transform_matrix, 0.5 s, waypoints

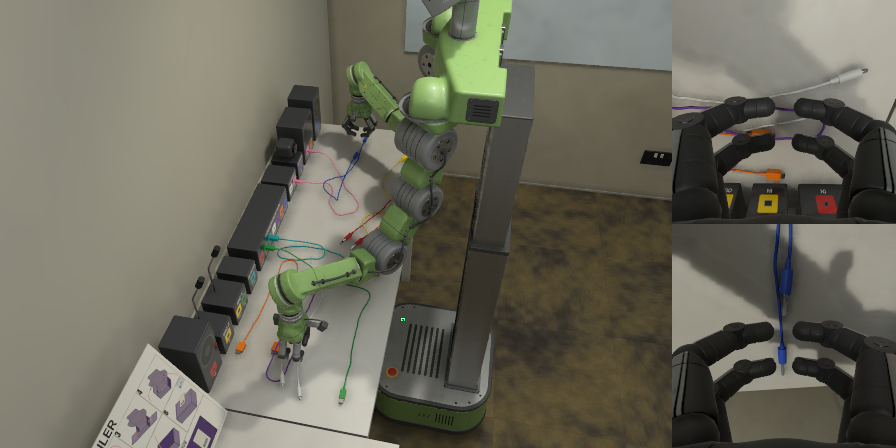R 385 -448 926, 0 0 -100, 100 -5 0, 14, tips 19 -15 131, 18 15 131, -18 15 131, -18 -15 130. L 347 526 925, 1 0 -100, 0 100 0, 14, tips 19 15 130, 18 -15 130, -18 -16 130, -18 15 130. Base. Camera -19 1357 2249, 20 -69 -70, -97 -24 -4
right matrix: 0.051 0.999 0.002 0.385 0.999 -0.051 0.000 -0.448 0.000 0.002 -1.000 0.926; gripper: 0.014; thumb: 0.019 -0.015 0.131; index: 0.018 0.015 0.131; middle: -0.018 0.015 0.131; ring: -0.018 -0.015 0.130
left matrix: -1.000 -0.005 0.006 0.347 -0.005 1.000 -0.002 0.526 -0.006 -0.002 -1.000 0.925; gripper: 0.014; thumb: 0.019 0.015 0.130; index: 0.018 -0.015 0.130; middle: -0.018 -0.016 0.130; ring: -0.018 0.015 0.130
base: 0.000 0.000 0.000

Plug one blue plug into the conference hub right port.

right matrix: 0.060 0.998 0.009 0.379 0.998 -0.060 -0.002 -0.445 -0.002 0.009 -1.000 0.876; middle: -0.018 0.015 0.130
left matrix: -1.000 -0.004 0.004 0.349 -0.004 1.000 -0.002 0.526 -0.004 -0.002 -1.000 0.924; gripper: 0.015; index: 0.018 -0.016 0.131; middle: -0.018 -0.015 0.130; ring: -0.018 0.016 0.131
